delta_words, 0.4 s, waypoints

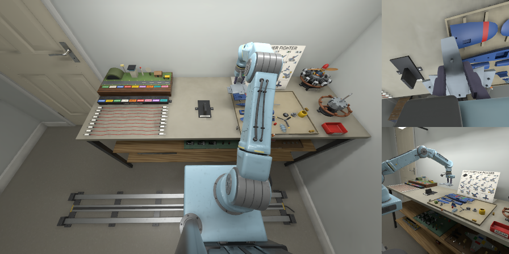R 303 566 710, 0 100 0, 100 0 1, 31. Base. Camera 722, 0 85 53, 100 0 0

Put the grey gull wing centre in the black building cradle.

R left 147 down 36 near 57 tipaway 0 close 31 B500501500
